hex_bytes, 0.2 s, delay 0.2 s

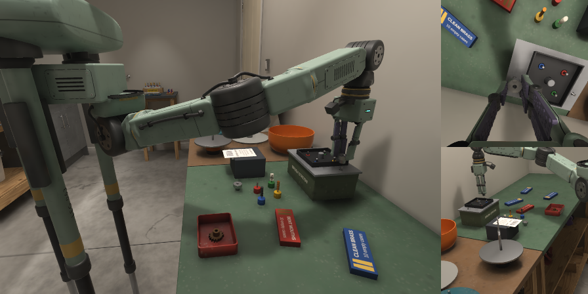R 341 233 581, 0 100 0, -37 0 93, 25. Base. Camera 382, -1 35 94, 100 2 0

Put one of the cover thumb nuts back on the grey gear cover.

8027FB84D800800800FFD800800800
